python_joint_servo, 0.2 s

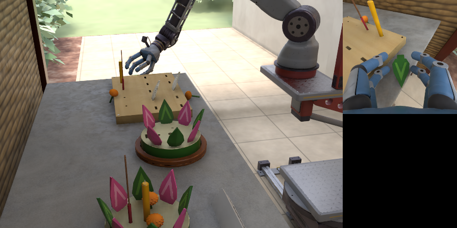R joints 38 54 97 89 57 -56, 928 -229 855, 71 51 -48, 58 -82 -1, 50, tips 18 -33 146, 18 33 146, -18 33 147, -18 -33 147. Torso joints 392. Base. Camera 1037 1342 1379, -15 -89 -43, -98 18 -2
arm.servo_j([0.661, 0.949, 1.695, 1.560, 1.002, -0.981])
arm.gripper.move(0.050)
arm.move_thumb(0.018, -0.033, 0.146)
arm.move_index(0.018, 0.033, 0.146)
arm.move_middle(-0.018, 0.033, 0.147)
arm.move_ring(-0.018, -0.033, 0.147)
torso.move(0.392)
base.move(0.000, 0.000, 0.000)

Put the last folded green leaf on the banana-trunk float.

arm.servo_j([0.661, 0.962, 1.691, 1.567, 1.000, -0.994])
